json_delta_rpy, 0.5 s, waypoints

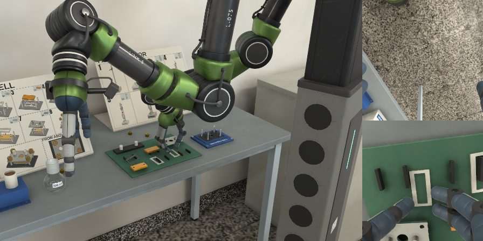R 399 4 31, -2 -3 -100, 33 94 -3, 20, tips 0 -19 145, 12 18 147, -12 18 147. L 190 569 321, 0 0 -100, -67 74 0, 126, tips 0 75 145, 12 -74 147, -12 -74 147. Base. Camera -371 996 681, 54 -74 -40, -80 -60 2

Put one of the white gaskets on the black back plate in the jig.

{"right": {"position": {"x": -0.9, "y": 0.3, "z": -10.2}, "rotation": {"roll": 0.1, "pitch": -0.1, "yaw": 0.0}, "grip": 0.08, "thumb": {"thumb_x": 0.0, "thumb_y": 5.0, "thumb_z": 0.0}, "index": {"index_x": 0.0, "index_y": -5.1, "index_z": -0.1}, "middle": {"middle_x": 0.0, "middle_y": -5.2, "middle_z": -0.2}}, "left": {"position": {"x": -0.2, "y": -0.2, "z": 0.1}}, "base": {"forward": 0.0, "left": -0.1, "turn_left": 0.0}}
